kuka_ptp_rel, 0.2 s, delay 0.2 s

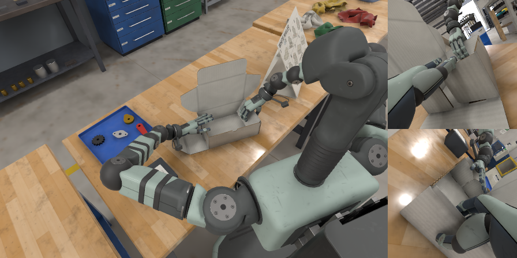R joints 129 34 28 104 1 -33 -92, 474 -117 44, 1 8 -100, 8 99 8, 27, tips 13 20 104, 17 58 104, 4 60 105, -10 60 102. L joints 101 53 52 98 -3 -38 -83, 477 111 29, -16 -55 -82, -40 80 -45, 39, tips 54 -76 72, 28 -123 78, 5 -132 82, -19 -126 76. Torso joints 616. Base. Camera -117 311 814, 62 -17 -76, -34 -94 -7

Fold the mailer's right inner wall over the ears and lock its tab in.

R: PTP_REL {A1 0.14, A2 -0.21, A3 -0.23, A4 0.15, A5 0.39, A6 0.45, A7 0.14}
R: GRIP(8.0)
R: SET_thumb({thumb_x 0.1, thumb_y 2.1, thumb_z -0.4})
R: SET_index({index_x 0.1, index_y -3.1, index_z -0.5})
R: SET_middle({middle_x 0.0, middle_y -1.2, middle_z -0.5})
R: SET_ring({ring_x 0.0, ring_y -1.2, ring_z -0.5})
L: GRIP(42.2)
